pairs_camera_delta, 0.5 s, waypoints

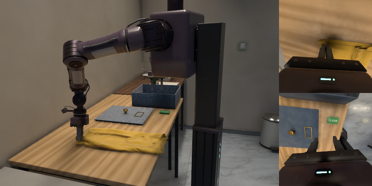R 117 -30 1411, 4 96 27, 99 0 -14, 50. L -315 239 1118, -2 99 11, 26 -10 96, 4. Base. Camera 1333, -4 -96 -27

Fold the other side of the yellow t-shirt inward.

R: position x=+0 y=+0 z=+0 | L: position x=+0 y=+4 z=+3 rotation rx=+0.0 ry=+0.0 rz=+0.0 grip=-3 | base forward=+0 left=+0 turn_left=+0.0
